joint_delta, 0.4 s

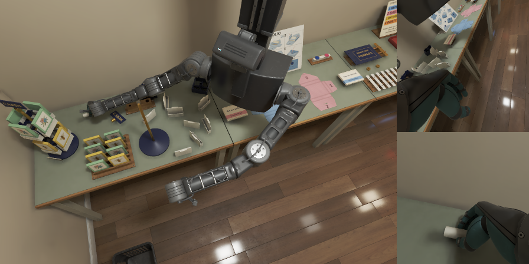R joints 14 45 22 51 -12 -71 117, 366 -874 19, 30 -36 -88, -75 -66 1, 19, tips 15 30 124, 24 62 126, 6 66 125, -10 43 56. L joints 85 -7 -84 36 98 -104 -129, 586 -30 194, 27 3 -96, 96 9 28, 23, tips 15 -28 125, 24 -66 126, 6 -66 125, -10 -40 66. Torso joints 391. Base. Camera 792 148 1311, -42 -22 -88, -44 90 -1

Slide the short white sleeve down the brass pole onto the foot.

R498501502506501496498485t502508498i498493498m500499499r500500500 L501500501501500499501499t500500500i500500500m500500500r500500500 B500500500
